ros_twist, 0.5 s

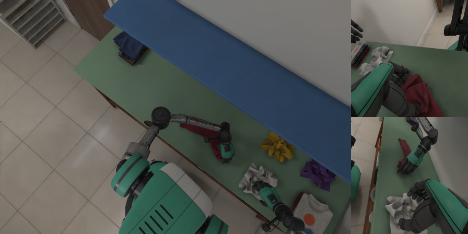R 367 -334 141, -1 -1 -100, 50 87 -1, 56, tips 15 12 124, 21 82 125, 4 82 125, -12 82 122, -28 84 109. L 450 -88 16, 2 3 -100, 56 83 4, 70, tips 14 -8 124, 21 -103 125, 4 -83 125, -12 -75 122, -28 -67 109. Base. Camera 195 48 1219, 21 17 -96, 61 -79 0

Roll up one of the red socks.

right_twist: {linear: {x: 0.000, y: 0.000, z: 0.000}, angular: {x: 0.00, y: 0.00, z: 0.00}}
right_gripper: {position: 0.056}
right_thumb: {thumb_x: 0.000, thumb_y: 0.000, thumb_z: 0.000}
right_index: {index_x: 0.000, index_y: 0.000, index_z: 0.000}
right_middle: {middle_x: 0.000, middle_y: 0.000, middle_z: 0.000}
right_ring: {ring_x: 0.000, ring_y: 0.000, ring_z: 0.000}
right_little: {little_x: 0.000, little_y: 0.000, little_z: 0.000}
left_twist: {linear: {x: 0.004, y: 0.007, z: 0.000}, angular: {x: 0.00, y: 0.00, z: 0.00}}
left_gripper: {position: 0.047}
left_thumb: {thumb_x: 0.000, thumb_y: -0.010, thumb_z: 0.000}
left_index: {index_x: 0.000, index_y: 0.000, index_z: 0.000}
left_middle: {middle_x: 0.000, middle_y: 0.016, middle_z: 0.000}
left_ring: {ring_x: 0.000, ring_y: 0.019, ring_z: 0.000}
left_little: {little_x: 0.000, little_y: 0.015, little_z: 0.000}
cmd_vel: {linear: {x: 0.000, y: 0.000}, angular: {z: 0.000}}
